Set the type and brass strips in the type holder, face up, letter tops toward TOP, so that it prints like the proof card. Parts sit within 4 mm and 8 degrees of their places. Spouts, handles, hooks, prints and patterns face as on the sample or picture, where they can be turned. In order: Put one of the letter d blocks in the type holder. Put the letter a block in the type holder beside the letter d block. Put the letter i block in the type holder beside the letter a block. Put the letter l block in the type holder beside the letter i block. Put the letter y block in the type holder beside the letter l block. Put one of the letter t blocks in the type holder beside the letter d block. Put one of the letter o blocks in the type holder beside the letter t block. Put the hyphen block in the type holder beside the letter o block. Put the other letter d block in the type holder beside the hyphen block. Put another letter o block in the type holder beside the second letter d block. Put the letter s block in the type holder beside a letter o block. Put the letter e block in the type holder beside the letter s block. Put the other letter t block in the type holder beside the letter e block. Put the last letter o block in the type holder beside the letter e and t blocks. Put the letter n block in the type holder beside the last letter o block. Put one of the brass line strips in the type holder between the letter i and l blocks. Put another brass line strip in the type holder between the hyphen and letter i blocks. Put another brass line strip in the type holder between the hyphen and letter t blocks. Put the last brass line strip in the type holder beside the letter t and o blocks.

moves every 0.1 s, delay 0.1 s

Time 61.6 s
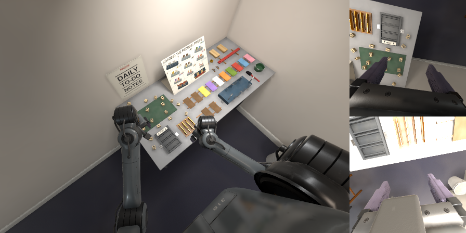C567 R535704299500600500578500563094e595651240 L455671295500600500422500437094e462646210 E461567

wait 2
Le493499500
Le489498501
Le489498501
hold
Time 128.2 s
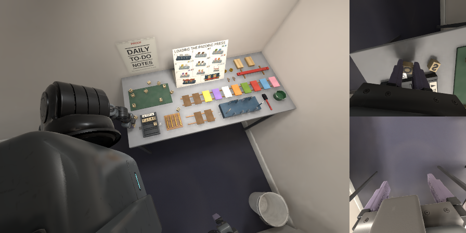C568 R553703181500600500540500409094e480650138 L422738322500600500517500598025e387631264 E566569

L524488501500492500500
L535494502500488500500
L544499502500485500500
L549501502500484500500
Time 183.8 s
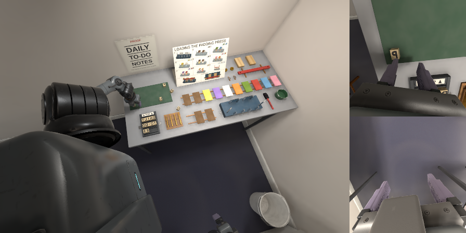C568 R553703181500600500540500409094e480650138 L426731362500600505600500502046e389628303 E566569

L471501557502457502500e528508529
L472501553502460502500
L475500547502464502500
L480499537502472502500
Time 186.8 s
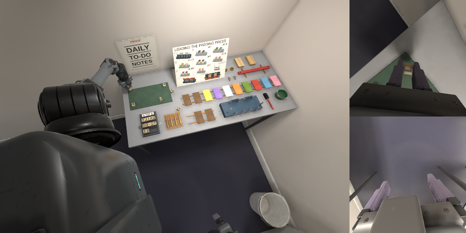C568 R553703181500600500541500409094e480650138 L409731397492599507561500579025e406630323 E566569

L528501453499536500500e472501464
L532501447499542500500e471495466
L534500445499544499500e473490470
L534500444499544499500e476487477
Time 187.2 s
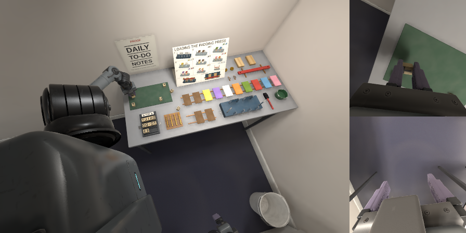C568 R553703181500600500540500409094e480650138 L420729377495599510592501538025e393630308 E566569

L534501445500543499500e479485484
L535501444500543499500e482484490
L534501444499544500500e487485497
L534501444499544500500e491487503
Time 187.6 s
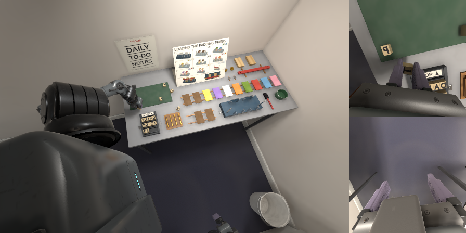C568 R553703181500600500541500409094e480650138 L435730352503599510596500473025e384624300 E566569

L534501444500543499500e495490508
L532502445500543500500e499494512
L529501450499539500500e503498513
L525500458499533500500e506501513
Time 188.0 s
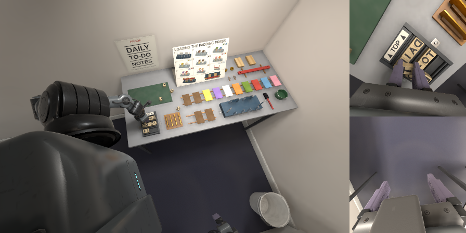C568 R553703181500600500540500409094e480650138 L449730327508600506558501419025e381620303 E566569

L517500470500523500500e506502510
L510501482500514500500e504502506
L505501492499507499500
L502500498
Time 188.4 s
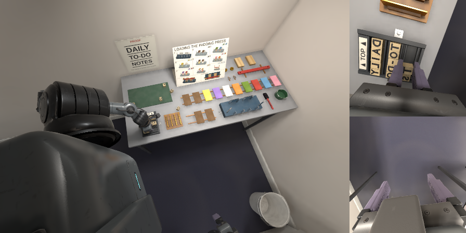C568 R553703181500600500540500409094e480650138 L457731313509600503524501403025e384620307 E566569

L500500500500500500500
hold
hold
L500504501
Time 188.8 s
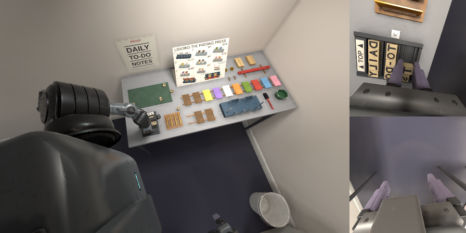C568 R553703181500600500541500409094e480650138 L458731312510600502523500403025e384620307 E566569

L500509501
L500511500
L499511499
L498509500
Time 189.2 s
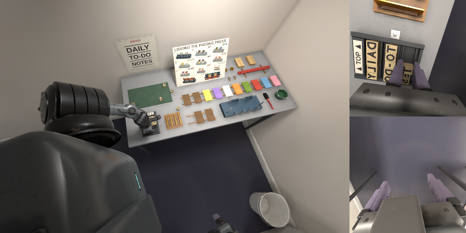C568 R553703181500600500540500409094e480650138 L458734313510600502523500403025e385622307 E566569

L499507501
L499505500
L500503500
hold
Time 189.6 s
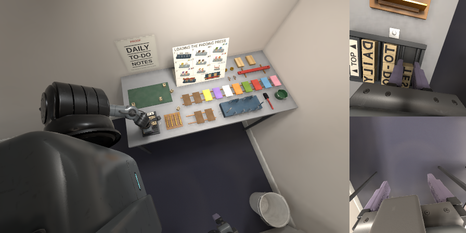C568 R553703181500600500541500409094e480650138 L457737312510600502523500403025e386623307 E566569

hold
hold
L500500500500500500510
L500500500500500500507
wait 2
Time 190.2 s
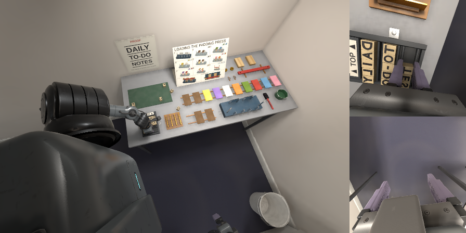C568 R553703181500600500540500409094e480650138 L457738312510600502523500403027e386623307 E566569

hold
hold
L500496500
L500489500
L501487502500497500514e496497497
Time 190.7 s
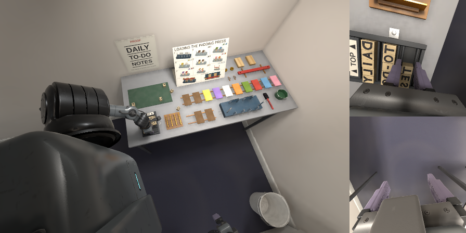C568 R553703181500600500540500409094e480650138 L458737312510600502523500403032e386623307 E566569

L504490505500493501500
L511494509500485501500
L519498517500475501500
L524500523499466501500e521531478
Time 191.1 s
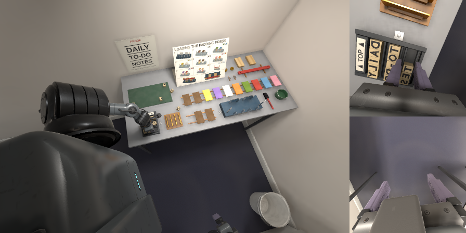C568 R553703181500600500540500409094e480650138 L460732315509600503534500406037e386624305 E566569

L528500526499460501500e530537473
L530500528499458501500e539539473
L530500529499457501500e547538475
L530500529498456501500e553534478
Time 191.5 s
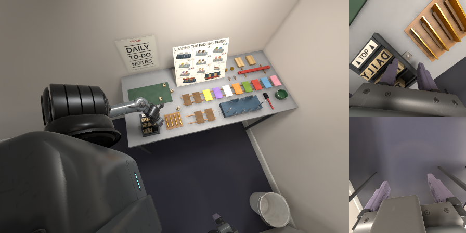C568 R553703181500600500540500409094e480650138 L472732326505600506580500440046e398639294 E566569

L531500528498456501500e556528482
L531500528499457501500e554522488
L530501528499457501500
L530501528499456500500
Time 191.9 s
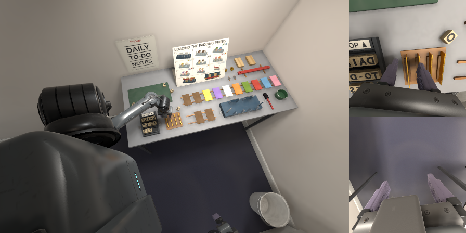C568 R553703181500600500541500409094e480650138 L485733338500600504600500503046e422652286 E566569

L531501529499456499500
L529501527499459499500
L526500524499464500500
L520500519500472500500
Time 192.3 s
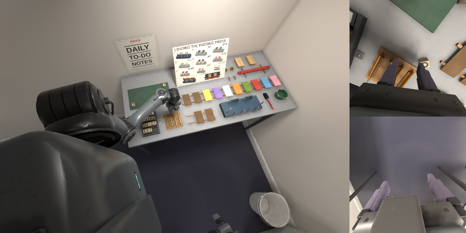C568 R553703181500600500540500409094e480650138 L499733350499600500577500564046e441655289 E566569

L513500513501482499500
L506500507501490499500
hold
hold
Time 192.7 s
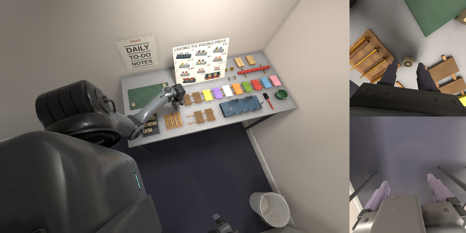C568 R553703181500600500541500409094e480650138 L505733356500600500553500585046e448655292 E566569

hold
L499507500500500501490
L499513500
L499513501
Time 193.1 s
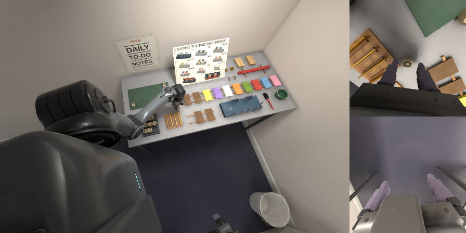C568 R553703181500600500540500409094e480650138 L505734356500600500553500585046e448654293 E566569

L499511500
L500508499
L500505500
hold
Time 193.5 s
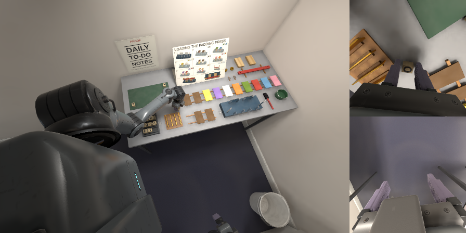C568 R553703181500600500540500409094e480650138 L505739356499600500553500585036e448654295 E566569

hold
L500500500500499499478
hold
L500500500500500500500
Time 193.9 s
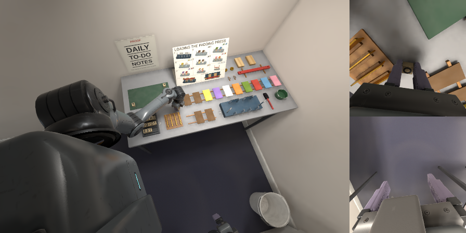C568 R553703181500600500540500409094e480650138 L505740357500600500552500585025e448654295 E566569

hold
hold
hold
L500491500
L500481499500501500500
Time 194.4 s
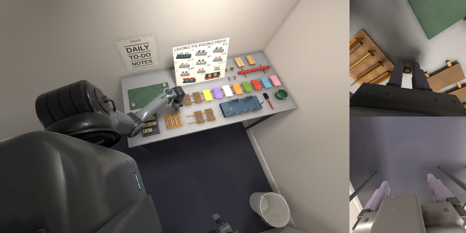C568 R553703181500600500540500409094e480650138 L505739357500600500552500585025e448654295 E566569

L497479497500504500500
L493482493499510500500
L488488487499520501500
L483495482500529501500
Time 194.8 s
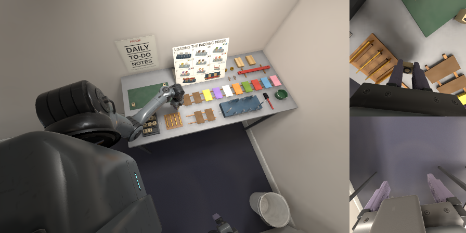C568 R553703181500600500540500409094e480650138 L503731354500600500562500579025e447655291 E566569

L477499476500536500500
L473500473499541500500e475499482
L472500472499544500500e472498485
L473501472499544500500e468496492
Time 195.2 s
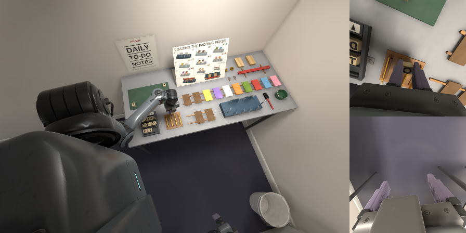C568 R553703181500600500541500409094e480650138 L492730344499600500595500532025e437655284 E566569

L472501473500544500500e464493497
L473500473499544500500
L473501472499544500500
L473501472499543500500
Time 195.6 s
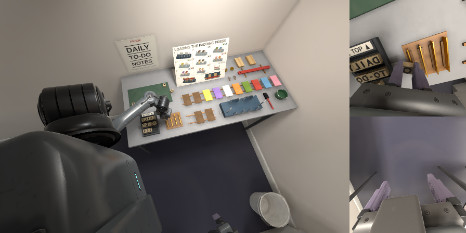C568 R553703181500600500540500409094e480650138 L480730332499600500594501465025e421652283 E566569

L472502472499543500500e452474518
L473502472499543499500e456471520
L476501475499539499500e463471522
L480501479500533500500e472475521
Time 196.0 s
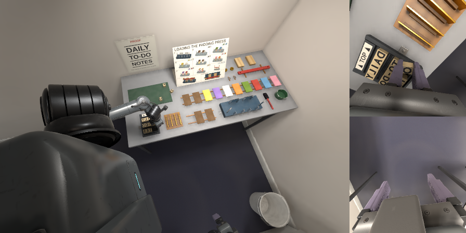C568 R553703181500600500541500409094e480650138 L468731319500600500552500415025e400641291 E566569

L486501485500524500500e482482515
L492500491500515500500
L496500496
hold
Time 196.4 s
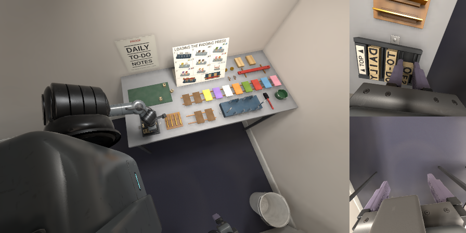C568 R553703181500600500540500409094e480650138 L462731314500600500523500403025e391632298 E566569

L500500500499500500500
hold
hold
L501505500501500499500
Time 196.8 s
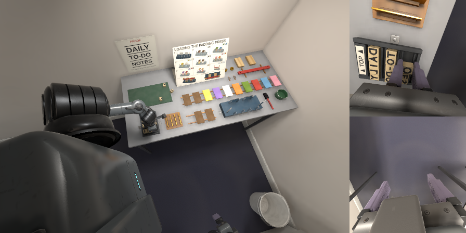C568 R553703181500600500541500409094e480650138 L462731313500600499523500403025e391632299 E566569

L501510500
L499511500
L498510501
L499509500
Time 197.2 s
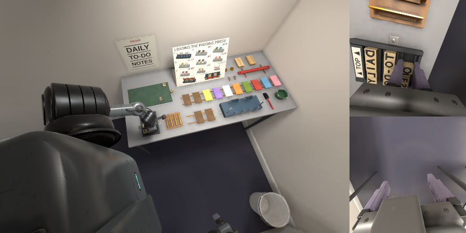C568 R553703181500600500540500409094e480650138 L462735313500600500523500403025e391632299 E566569

L499508500
L500505500
L500503500
hold
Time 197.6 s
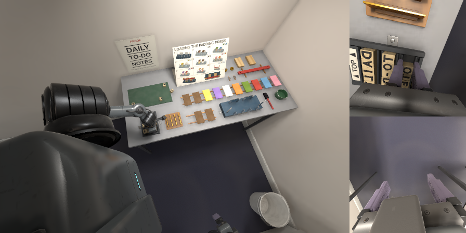C568 R553703181500600500540500409094e480650138 L462738313500600500523500403025e392632300 E566569

hold
L499500500500500500510
L499500500500500500507
L500500500
hold
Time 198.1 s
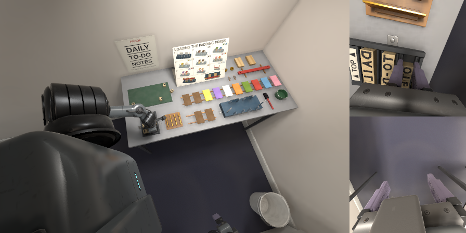C568 R553703181500600500541500409094e480650138 L462738313500600500523500403025e392632300 E566569

hold
hold
L500499500
L500492500e498499496
L500484501500499500514e496498495
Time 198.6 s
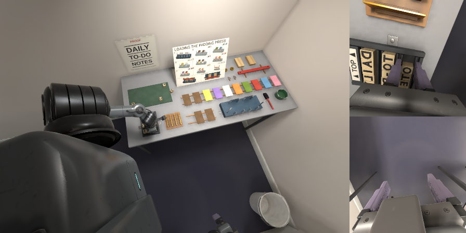C568 R553703181500600500541500409094e480650138 L462737313500600500523500403032e392632300 E566569

L502484506500496500500e498500495
L505487513501491500500
L511492525502482500500
L515497537503473500500
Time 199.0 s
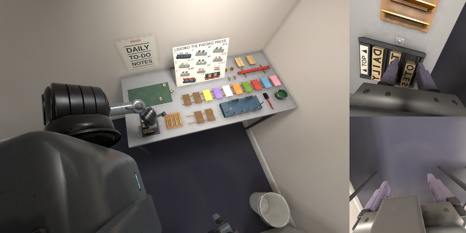C568 R553703181500600500541500409094e480650138 L463731318500600502533501406046e391633298 E566569

L519499547504467500500e532526491
L520499553504463501500e541529493
L521498553504461501500e548527498
L521496554504461502500e551523504
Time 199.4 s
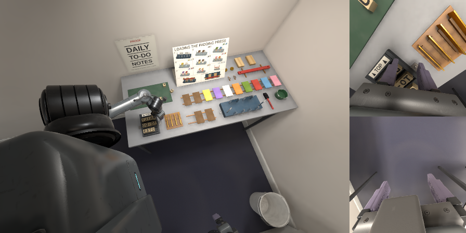C568 R553703181500600500540500409094e480650138 L472730339498600507576506435046e405643295 E566569

L521495554504461503500e553518510
L521493554504461504500e553511517
L520490554503461504500e550505524
L520487554503461504500e547498531
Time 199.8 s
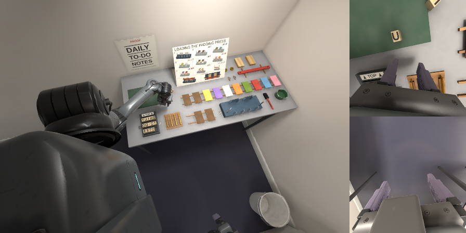C568 R553703181500600500541500409094e480650138 L481728362489599507599512490046e428651299 E566569

L520484554503461505500e544491537
L519482553502462505500
L518480548501466504500
L515481541501470504500
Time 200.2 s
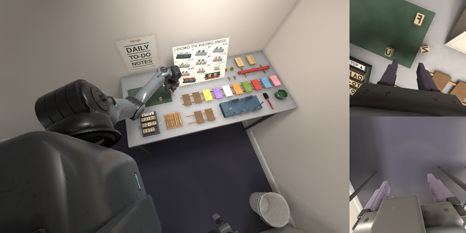C568 R553703181500600500541500409094e480650138 L490721385480598500587517546046e449648314 E566569

L510486529501479503500
L506491518501488502500
L502496507501494501500
hold
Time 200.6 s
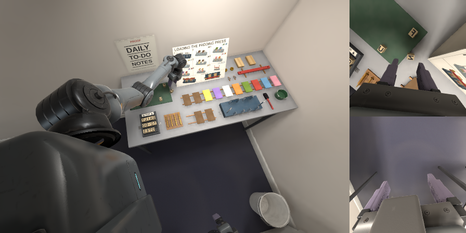C568 R553703181500600500540500409094e480650138 L495716396477597495570520569046e460639327 E566569

hold
hold
hold
R500502500 L500502500
R500509500e499508500 L500509500e500508500
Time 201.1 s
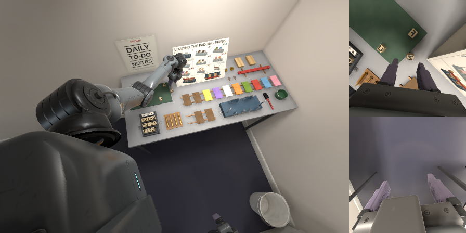C568 R553703181500600500541500409094e480650138 L495716396477597495569520569046e460639327 E566569

R500517500e500517500 L500517501e500517500
R499523500e499522501 L500523500e501521500
R500525500e497522504 L500524500e501520501
R500523500e498521503 L500523500e500520501
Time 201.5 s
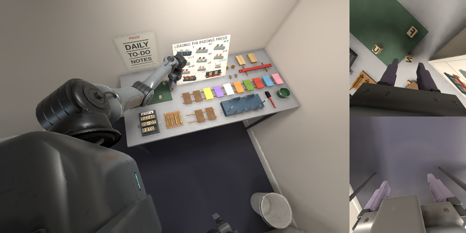C568 R553705181500600500541500409094e480649139 L494717396477597495570520569046e460637327 E566569

R500519500e500520499 L500519500e500520500
R500513499e504519493 L500514500e500521498
R500506500e504510494 Le500513498
R500501500
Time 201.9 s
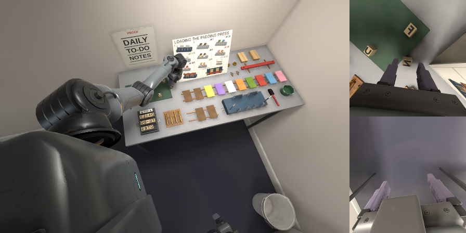C568 R553703181500600500540500409094e480649139 L494716396477597495570520569046e460638327 E566569

hold
hold
hold
L498508499499499500490
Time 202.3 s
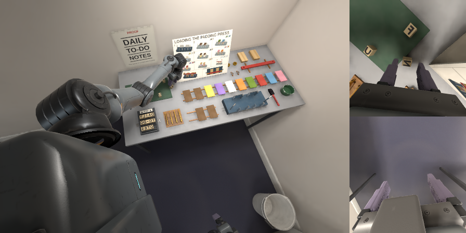C568 R553703181500600500541500409094e480650138 L494716396477597495570520569046e460639327 E566569

L495515499
L495516499
L496513499499500500500
L498509500
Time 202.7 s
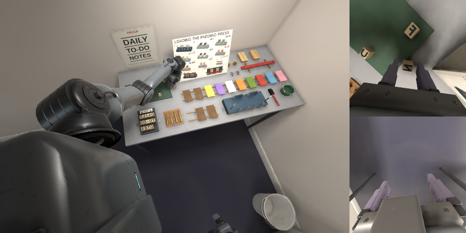C568 R553703181500600500541500409094e480650138 L493721395477597494569521569037e460638328 E566569

L499505500
hold
hold
hold
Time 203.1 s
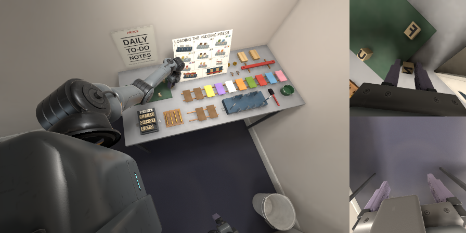C568 R553703181500600500540500409094e480650138 L492723395477597493569521569036e461637329 E566569

L500500501500500500478
hold
L500500500
hold
hold
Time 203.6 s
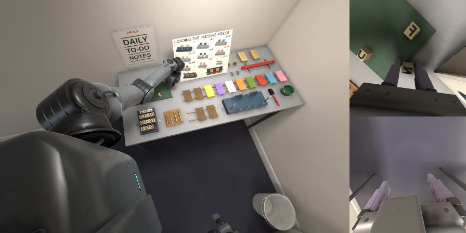C568 R553704181500600500541500409094e480650138 L492723395477597493569521569036e461637329 E566569

hold
hold
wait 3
R500497500 L500498500
R500491500e500491500 L500491500e499492499
